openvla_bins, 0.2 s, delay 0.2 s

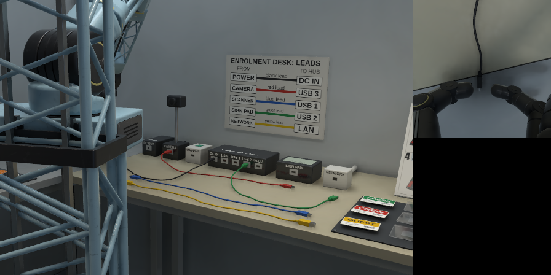R -375 55 1654, -6 98 20, -76 9 -65, 28, tips 0 -27 158, 30 125 157, 0 24 160, -30 125 156. Camera 419, 2 -98 -19

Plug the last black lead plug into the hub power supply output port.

128 138 130 129 127 128 47 128 128 128 128 128 128 128 128 128 128 128 128
